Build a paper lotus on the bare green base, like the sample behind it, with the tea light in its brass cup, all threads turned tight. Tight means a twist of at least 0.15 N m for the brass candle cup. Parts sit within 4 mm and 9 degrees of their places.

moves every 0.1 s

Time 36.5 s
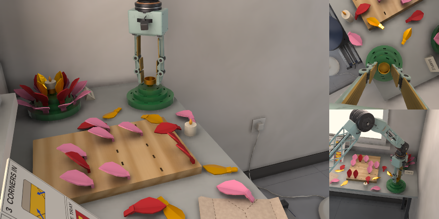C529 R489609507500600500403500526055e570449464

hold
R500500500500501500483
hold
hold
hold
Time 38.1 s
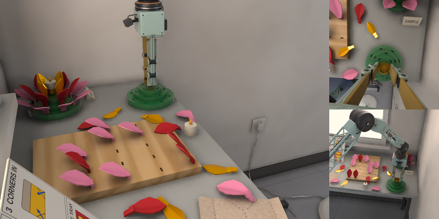C529 R489609507500600500480500598044e570449464

R500500500500540500500
R500500500500540500500
R500500500500540500500
R500500500500541500500
R500500500500541500500
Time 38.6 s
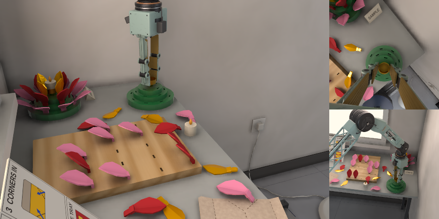C529 R489609507500600500555500583044e570449464

R500500500500540500500
R500500500500540500500
R500500500500540500500
R500500500500540500500
R500500500500540500500
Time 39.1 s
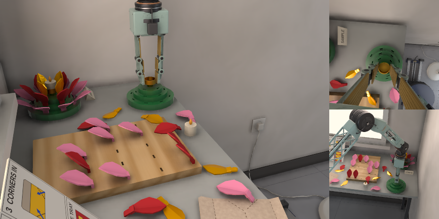C529 R489609507500600500596500528044e570449464

R500500500500540500500
R500500500500540500500
R500500500500541500500
R500500500500541500500
R500500500500540500500
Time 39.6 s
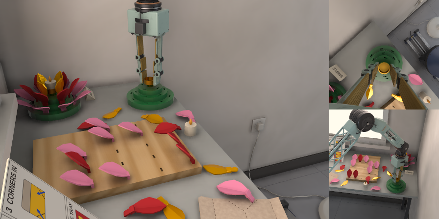C529 R489609507500600500584500446044e570449464

R500500500500540501500
R500500500500540501500
R500500500500540500500
R500500500500540500500
R500500500500540500500
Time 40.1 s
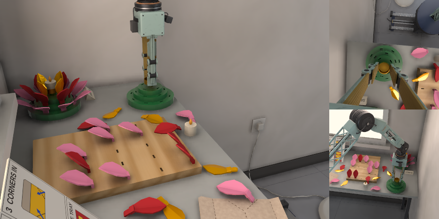C529 R489609507500600500522500402044e570449464

R500500500500536500500
R500500500500530500511
R500500500500519500500
R500500500500507500500
hold
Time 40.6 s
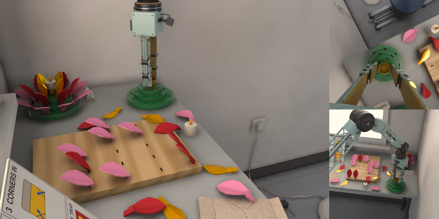C529 R489609507500600500476500403055e570449464

hold
hold
R500500500500483500500
R500500500500465500500
R500500500500459500500
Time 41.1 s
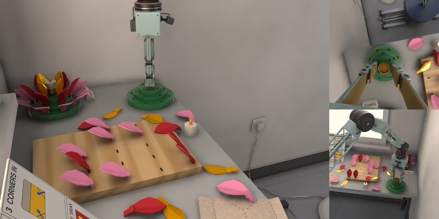C529 R489609507500600500510500401055e570449464

R500500500500460500500
R500500500500460500500
R500500500500460500500
R500500500500460500500
R500500500500460500500
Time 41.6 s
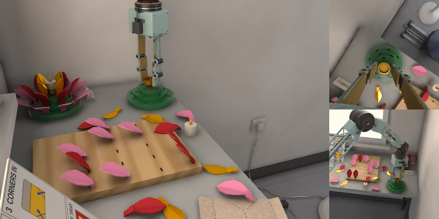C529 R489609507500600500577500436055e570449464

R500500500500460500500
R500500500500460500500
R500500500500460500500
R500500500500460500500
R500500500500460500500
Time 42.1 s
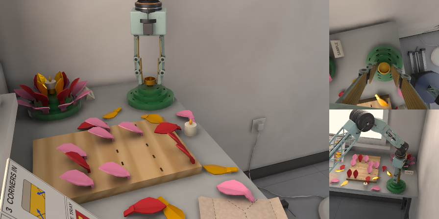C529 R489609507500600500600500509055e570449464

R500500500500459500500
R500500500500460500500
R500500500500460500500
R500500500500460500500
R500500500500460500500
